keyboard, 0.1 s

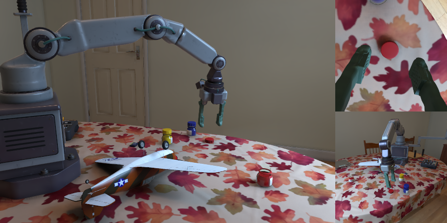R 152 277 938, -4 99 16, 98 0 22, 52. Camera 1115, 0 25 97, 100 0 0

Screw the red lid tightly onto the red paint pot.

-
